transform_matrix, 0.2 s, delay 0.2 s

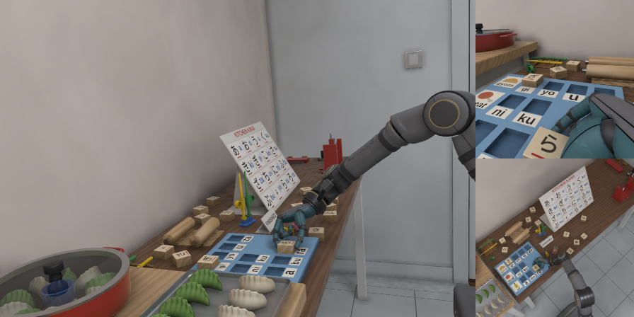R 530 -36 33, 0 73 -68, 100 0 0, 21, tips 12 16 104, 12 61 105, 5 38 52. Base. Camera 285 793 404, 38 -91 -18, -92 -37 -10
matrix: 0.003 1.000 -0.002 0.530 0.683 -0.001 0.730 -0.036 0.730 -0.004 -0.683 0.033; gripper: 0.021; thumb: 0.012 0.016 0.104; index: 0.012 0.061 0.105; middle: 0.005 0.038 0.052
base: 0.000 0.000 0.000

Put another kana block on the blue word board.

matrix: 0.003 1.000 -0.004 0.530 0.684 0.001 0.729 -0.035 0.729 -0.005 -0.684 0.040; gripper: 0.006; thumb: 0.013 0.030 0.102; index: 0.015 0.049 0.103; middle: 0.005 0.037 0.053
